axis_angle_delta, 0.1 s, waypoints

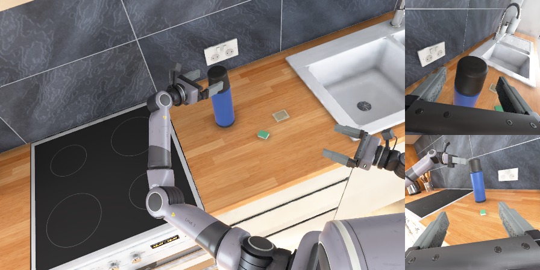R 504 175 148, 10 99 0, 99 -10 0, 94. L 533 599 262, 90 -29 -32, -30 -95 0, 94. Camera -154 147 1014, 49 38 -78, 43 -89 -16

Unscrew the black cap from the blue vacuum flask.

right position: 0.2 0.1 -0.1; rotation: 0.69 -0.08 -0.72 0.8
left position: 3.9 -1.1 -1.3; rotation: 0.95 -0.16 -0.27 0.7
